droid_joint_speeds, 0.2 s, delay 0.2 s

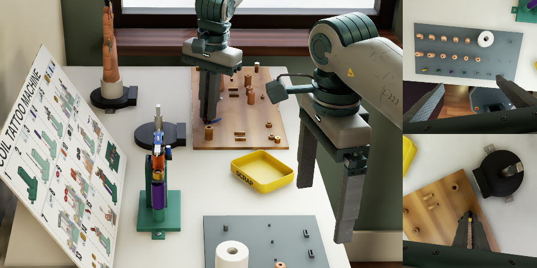R joints 64 62 -84 107 71 -76 3, 543 -385 30, 4 1 -100, 69 -72 3, 8. L joints 73 42 -73 118 81 -101 73, 528 195 178, 0 0 -100, 0 -100 0, 128. Torso joints 754. Base. Camera 914 925 767, -23 -83 -50, -97 25 1

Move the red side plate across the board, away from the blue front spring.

[0.03, 0.03, 0.03, 0.08, 0.02, -0.06, 0.12, 0.96, 0.00, 0.00, 0.00, 0.00, 0.00, 0.00, 0.00, 0.00, 0.000, 0.000, 0.000, 0.00]
